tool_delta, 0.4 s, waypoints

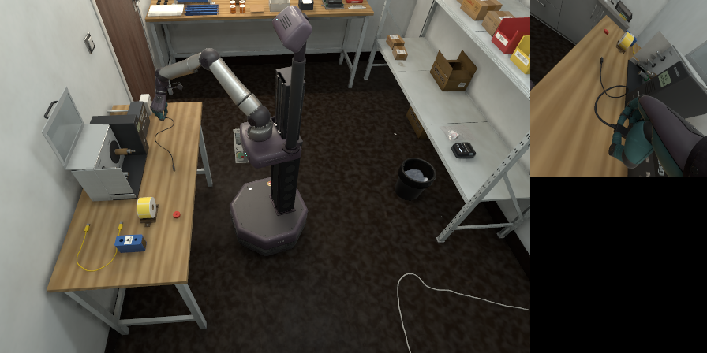R -563 1195 1394, -7 100 1, -17 0 -99, 6, tips 17 30 107, 18 58 108, 6 45 63, -10 43 56, -22 42 51. Base. Camera 2115, 0 77 63, 100 0 0

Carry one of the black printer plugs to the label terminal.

R496481575499507475494t500502498i501493496m500500500r500499500l501500500 B500501500
